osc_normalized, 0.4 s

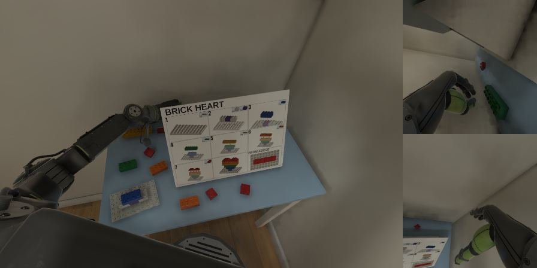R 585 -109 550, -1 0 -100, 100 0 -1, 96, tips 15 -12 123, 21 106 124, 4 106 125, -13 107 122, -28 104 102. L 590 236 73, 70 -9 -70, -19 93 -31, 3, tips 16 -38 123, 24 -56 125, 6 -56 124, -10 -41 65, -21 -39 59. Base. Camera 96 20 651, 58 15 -80, 25 -97 0

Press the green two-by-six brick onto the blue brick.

[0.000, 0.000, 0.000, 0.000, 0.000, 0.000, -1.00, 0.000, 0.000, 0.000, 0.000, 0.000, 0.000, 0.000, 0.000, 0.000, 0.000, 0.000, 0.000, 0.000, 0.000, 0.000, 0.003, -0.002, -0.029, 0.000, 0.000, 0.000, 1.00, 0.002, -0.002, 0.008, -0.001, 0.000, 0.003, -0.001, 0.003, 0.005, 0.000, 0.003, 0.002, -0.001, 0.003, 0.004, 0.000, 0.000, 0.000]
